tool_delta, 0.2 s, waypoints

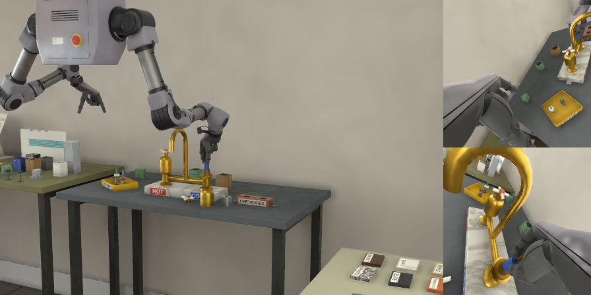R -66 400 2388, -1 100 3, -37 -3 93, 13, tips 15 31 124, 22 59 125, 5 60 125, -12 43 56, -28 40 51. L -607 203 2626, 0 100 0, -85 0 -52, 71, tips 15 12 123, 26 -105 125, 5 -44 74, -11 -40 66, -27 -38 59. Base. Camera 561, 0 14 99, 100 0 0

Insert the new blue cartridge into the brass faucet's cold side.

R501500510500500500487t506541478i498480491m500478487r500500500l500500500 L500500500500500500501t500501500i500500500m500500500r500500500l500500500 B500500500
